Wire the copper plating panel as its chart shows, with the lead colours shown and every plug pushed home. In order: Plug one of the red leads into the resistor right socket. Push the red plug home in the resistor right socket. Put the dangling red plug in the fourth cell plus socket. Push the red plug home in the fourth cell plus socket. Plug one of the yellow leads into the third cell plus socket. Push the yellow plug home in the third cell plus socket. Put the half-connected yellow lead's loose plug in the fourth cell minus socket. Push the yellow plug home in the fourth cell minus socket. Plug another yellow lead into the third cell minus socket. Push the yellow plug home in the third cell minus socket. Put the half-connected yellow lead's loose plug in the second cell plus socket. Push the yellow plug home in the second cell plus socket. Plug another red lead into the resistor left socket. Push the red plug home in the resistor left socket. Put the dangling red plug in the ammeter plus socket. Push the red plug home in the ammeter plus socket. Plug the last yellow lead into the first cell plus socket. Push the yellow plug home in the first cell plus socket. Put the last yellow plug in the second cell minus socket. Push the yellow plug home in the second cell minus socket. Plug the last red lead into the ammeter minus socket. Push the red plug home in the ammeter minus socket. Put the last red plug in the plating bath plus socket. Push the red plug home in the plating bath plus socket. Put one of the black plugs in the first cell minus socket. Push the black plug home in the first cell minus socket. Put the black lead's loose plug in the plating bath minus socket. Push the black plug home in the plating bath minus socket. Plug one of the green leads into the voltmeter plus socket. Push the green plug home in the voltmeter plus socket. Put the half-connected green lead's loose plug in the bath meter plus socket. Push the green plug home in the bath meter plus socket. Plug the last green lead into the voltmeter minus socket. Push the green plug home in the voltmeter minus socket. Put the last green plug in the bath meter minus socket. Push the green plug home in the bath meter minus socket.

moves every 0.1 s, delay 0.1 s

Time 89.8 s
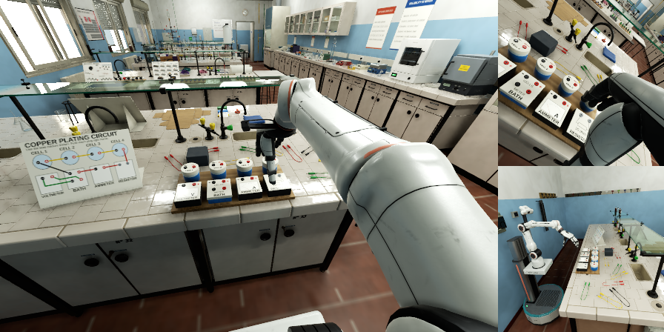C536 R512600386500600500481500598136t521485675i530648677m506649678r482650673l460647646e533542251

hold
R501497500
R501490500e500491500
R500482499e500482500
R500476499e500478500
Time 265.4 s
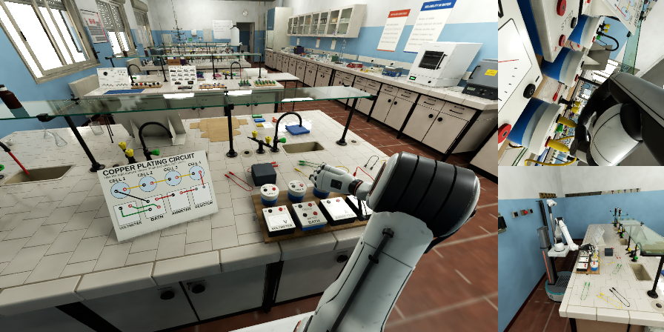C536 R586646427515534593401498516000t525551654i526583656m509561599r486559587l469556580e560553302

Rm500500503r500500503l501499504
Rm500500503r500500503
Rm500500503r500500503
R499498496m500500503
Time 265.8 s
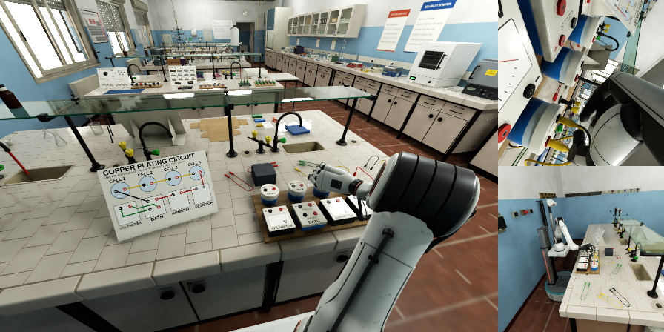C536 R586646427514534593401498516006t524547655i525587657m509561602r486558591l470555584e560553302

R499497490m500500503r500499502
R497495481
R495493472
R493486463500499499500r500500501
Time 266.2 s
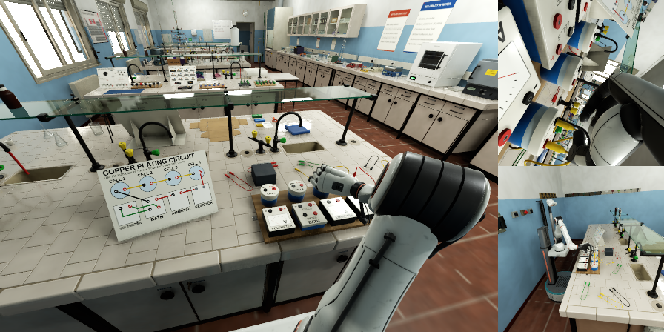C536 R585644419515534593401498516006t524547655i525587657m509561605r486557593l470555584e557550297

R490475455499497497500
R487466462498494492500
R486461482496489483500
R488462500495486477500
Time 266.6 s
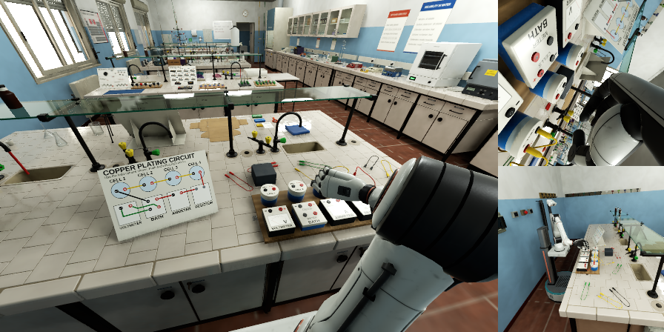C536 R580630405511533594401513507006t524547655i525587657m509561605r486557594l470555584e545543282

R489467509495485473500
R489470512496485471500
R489470512498486470500
R490471512501488470500
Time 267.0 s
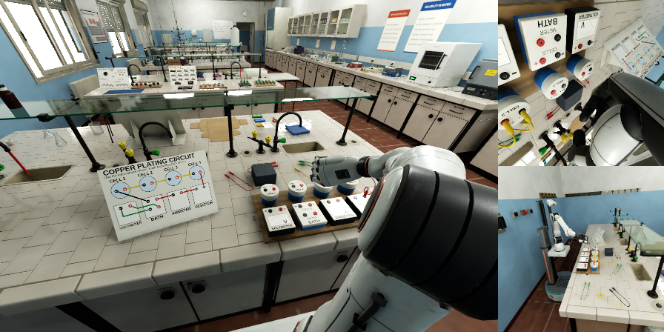C536 R575617410505535594417553484006t524547655i525587657m509561605r486557594l470555584e538541277

R490471512503489470500
R491474513504489470500
R492478515505487470500
R495487517505485470500
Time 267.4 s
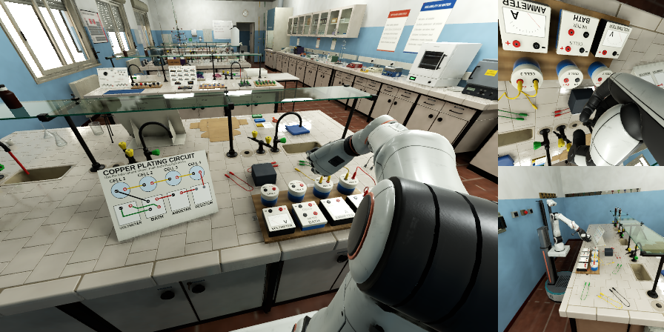C536 R571606416501527596454585477006t524547655i525587657m509561605r486557594l470555584e534541272

R499496519504483471500
R501504521503482472500
R502507522502481473500
R502508521501480474500
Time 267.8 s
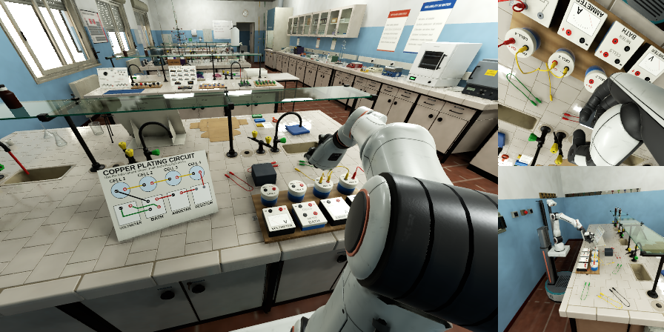C536 R570606426484525596502597475006t524547655i525587657m509561605r486557594l470555584e536541277

R503508521501480474500
R502509522500480474500
R502508522500480475500
R502508522500479474500
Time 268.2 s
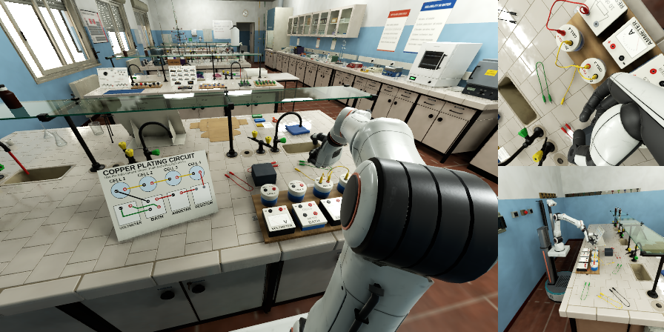C536 R569610435466534588546588484006t524547655i525587657m509561605r486557594l470555584e538543285

R502508522500479474500
R502507522499479475500
R501506522499480475500
R500507523499479475500
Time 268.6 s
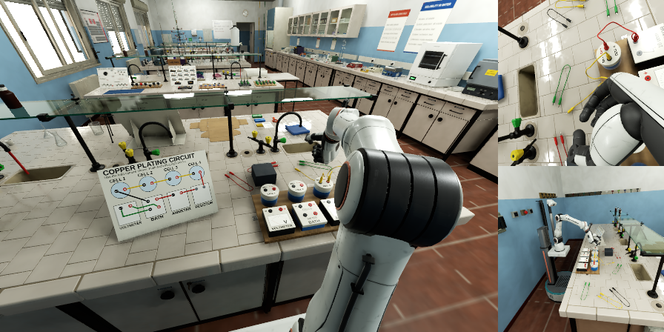C536 R569615446454553571581559508006t524547655i525587657m509561605r486557594l470555584e540546295

R500508522498479475500
R501510523498480475500
R501515524497480475500
R504525526496481478500
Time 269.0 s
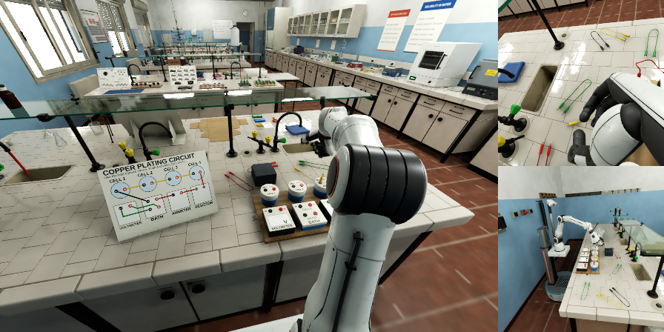C536 R569620455457571555590530531006t524547655i525587657m509561605r486557594l470555584e541550305

R507537529494483481500
R509548529493485484500
R510553528493486486500
R511555526494488488500
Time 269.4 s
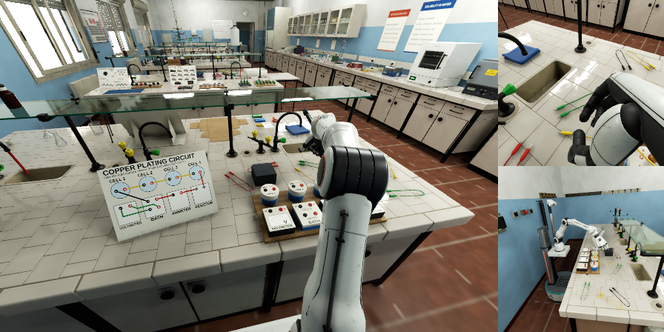C536 R573640466465587536584512552006t524547655i525587657m509561605r486557594l470555584e545562323

R510554523494490490500
R508550517495492492500
R506544512497495494500
R504536507499497496500
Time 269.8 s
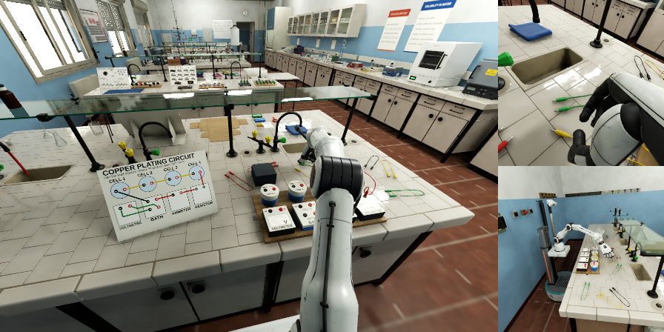C536 R576662474473593524577506563006t524547655i525587657m509561605r486557594l470555584e548577336

R503529503500499498500
R502519500500500499500
R501509499
hold
